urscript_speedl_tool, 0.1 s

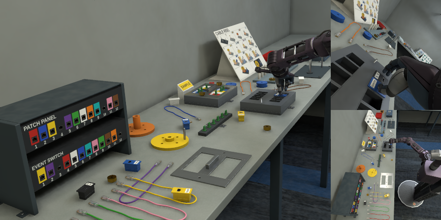R 461 471 1555, 10 98 15, 55 -18 81, 30, tips 13 21 103, 19 63 105, 5 63 105, -9 34 55, -18 33 50. Base. Camera 529, -2 32 95, 100 8 0

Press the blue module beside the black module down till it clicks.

speedl(in_tool([0.003, -0.001, 0.005, 0.00, 0.00, 0.00]), a=5)
rq_move(129)
set_thumb([-0.004, -0.011, 0.004])
set_index([0.000, 0.000, 0.000])
set_middle([0.000, 0.000, 0.000])
set_ring([0.000, 0.000, 0.000])
set_little([0.000, 0.000, 0.000])
set_base([0.000, 0.000, 0.00])
